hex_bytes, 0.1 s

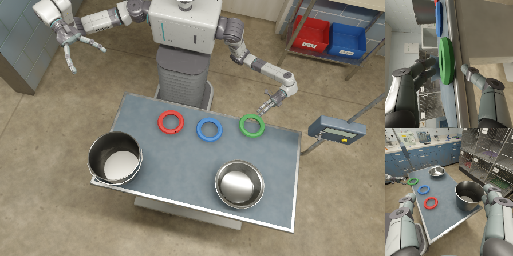R -366 957 711, 66 41 -63, -68 -4 -74, 126, tips 0 -75 146, 12 74 147, -12 74 147. L 458 1424 724, -74 22 -63, 17 98 14, 48, tips 0 33 146, 12 -33 147, -12 -33 147. Camera 1445, 5 91 40, 100 -5 0

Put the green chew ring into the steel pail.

8008008008008008000008008008008008008008008008007FE80884088B8007FFAE48007D87F6800816800800816800
